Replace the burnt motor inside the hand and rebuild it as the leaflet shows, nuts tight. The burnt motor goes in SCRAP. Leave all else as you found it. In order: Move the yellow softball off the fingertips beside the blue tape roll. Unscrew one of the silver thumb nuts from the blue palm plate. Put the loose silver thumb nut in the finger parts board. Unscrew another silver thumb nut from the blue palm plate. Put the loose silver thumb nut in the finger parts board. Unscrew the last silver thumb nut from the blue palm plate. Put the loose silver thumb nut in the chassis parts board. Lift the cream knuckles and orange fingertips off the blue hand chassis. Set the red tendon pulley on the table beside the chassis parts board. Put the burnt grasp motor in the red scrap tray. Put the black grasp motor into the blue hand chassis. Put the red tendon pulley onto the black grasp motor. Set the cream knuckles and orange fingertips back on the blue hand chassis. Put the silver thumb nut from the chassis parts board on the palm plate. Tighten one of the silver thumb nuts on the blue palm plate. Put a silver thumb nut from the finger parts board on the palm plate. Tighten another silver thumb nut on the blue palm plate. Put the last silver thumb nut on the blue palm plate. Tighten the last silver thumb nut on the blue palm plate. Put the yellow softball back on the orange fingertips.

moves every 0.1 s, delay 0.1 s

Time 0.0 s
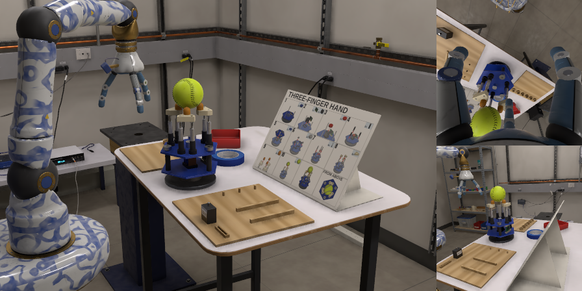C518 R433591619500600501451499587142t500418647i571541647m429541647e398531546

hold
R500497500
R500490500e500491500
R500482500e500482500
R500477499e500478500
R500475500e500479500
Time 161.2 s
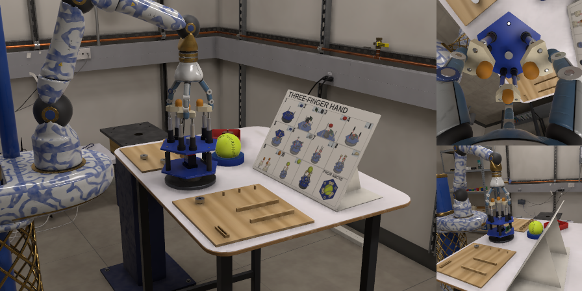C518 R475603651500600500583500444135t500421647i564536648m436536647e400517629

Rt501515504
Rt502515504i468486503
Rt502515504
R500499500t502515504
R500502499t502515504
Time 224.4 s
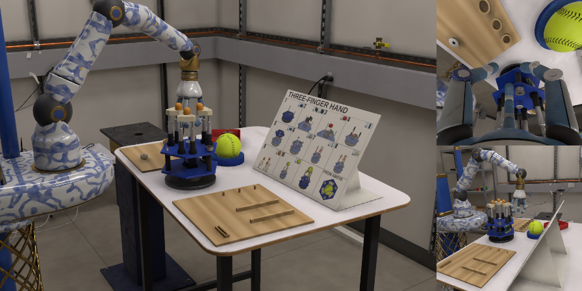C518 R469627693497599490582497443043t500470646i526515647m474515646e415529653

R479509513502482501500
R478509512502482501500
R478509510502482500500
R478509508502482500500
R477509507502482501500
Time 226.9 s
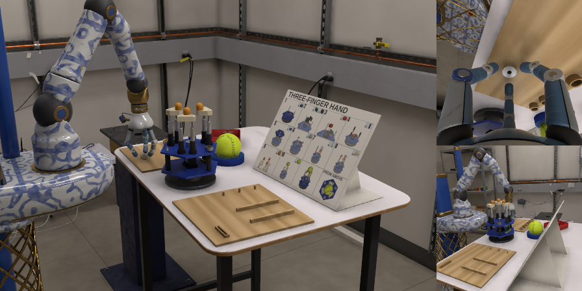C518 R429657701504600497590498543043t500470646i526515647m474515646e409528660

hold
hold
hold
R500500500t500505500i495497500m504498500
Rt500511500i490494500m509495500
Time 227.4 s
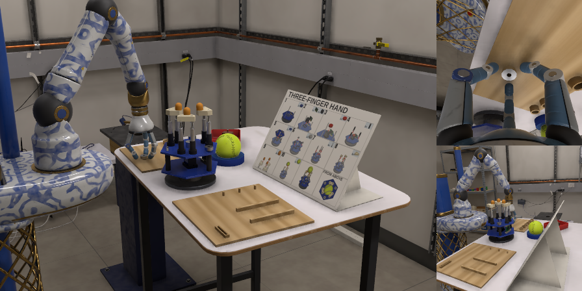C518 R429658701504600497590497543042t500471646i525515647m474515646e409529660

Rt500511500i489494500m510495500
Ri495497500m510495500
Rt500505500i495497499m504498500
Rt500502499m502499499
Rt500505497i492495496m506497496
Rt500508496i488493494m510494495
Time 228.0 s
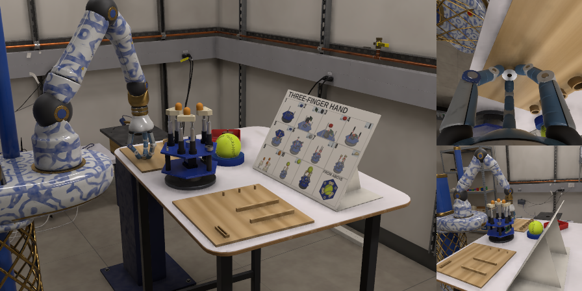C518 R429658701504600497590497543024t500481647i517510647m482510647e409529660

R500493499t500509496m511494495
R499479497m510494495
R496471487500496500500
R492470473500489501500
R489471464500483501500
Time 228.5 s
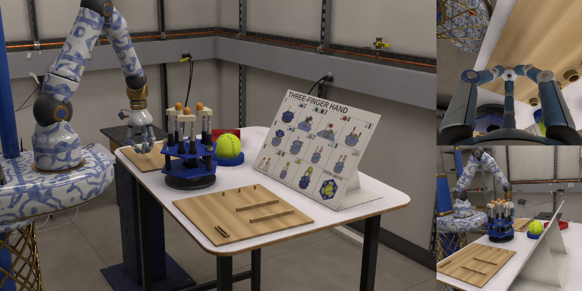C518 R428649697505600497588497548022t500481646i516510647m483510646e403522650

R488472459500481501500
R488473457500482501500
R488474457499482501500
R492475458499481501500
R499477459499481501500
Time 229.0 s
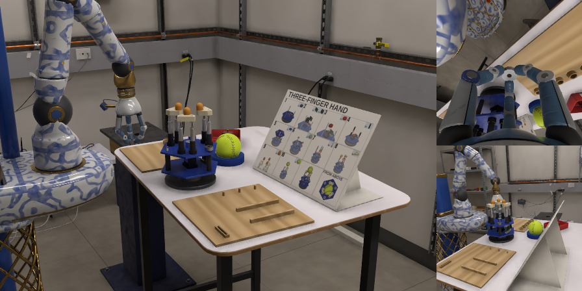C518 R421634675505600500566497575022t500481646i516510647m483510646e378513630

R507480460499482501500
R516483462499482501500
R525485463499481501500
R533487463499481500500
R536489464499482500500
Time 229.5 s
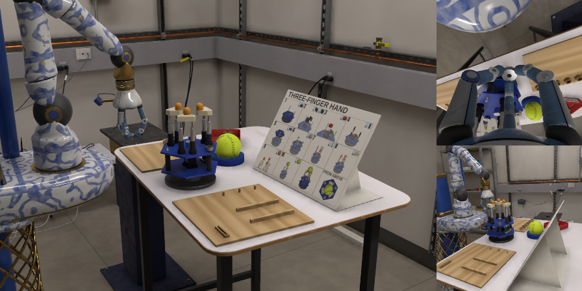C518 R429624653504600502535497593022t500481646i516510647m483510646e368513623

R537490466499482499500
R537492474499484499500
R535495486499489499500
R533499498499495499500
R531502507
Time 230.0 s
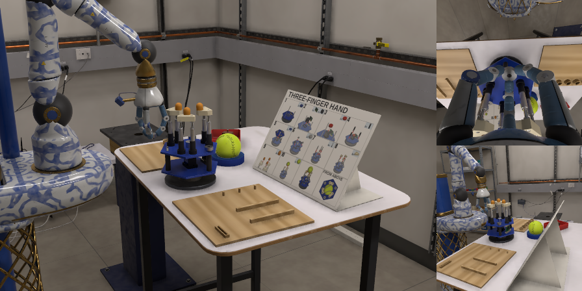C518 R449620640504600503509497600022t500481646i516510647m483510646e381513625

R523502509
R511501505
hold
hold
R501508499500499500500
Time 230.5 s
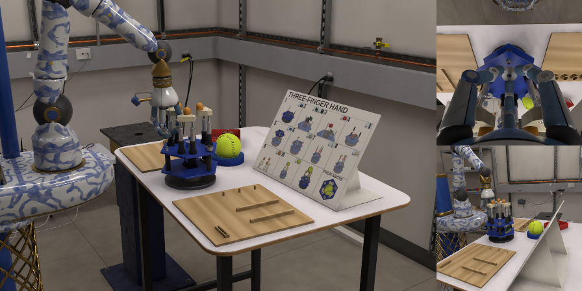C518 R457620643505600502509497600022t500481646i516510647m483510646e387514627

R501516498499499501500
R501516499499500501500
R500511500
R499508500
R500506500
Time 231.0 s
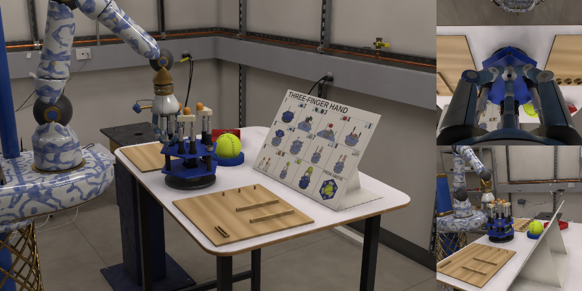C518 R457627643503600501508498600022t500481646i516510647m483510646e392515628

R501505500i489492494
R500505500
hold
hold
hold
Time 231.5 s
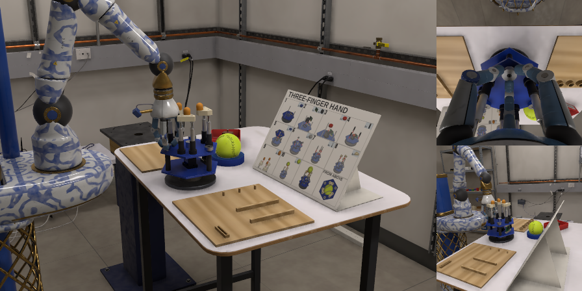C518 R457630642504600502508498600022t500481646i517509647m483510646e393515629

Rt500504498i494497497m505497498
Rt500501500i499500500m501500500
Rt500499500i501500500m499500500
Rt500499500i501501500m498501500
Rt500498500i502501500
Rt500497500m498501500
Rt500492500i507504499m493504500
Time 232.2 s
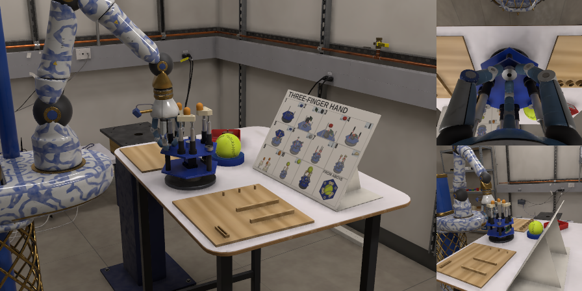C518 R457630642504600502508498600027t500479647i519510647m481511646e393515629

Rt500487500i511507499m488507500
R500500500500500501500t500483500i515509500m484509501
Rt500482500i516510500m483510500
Rt500486500i513508500
hold
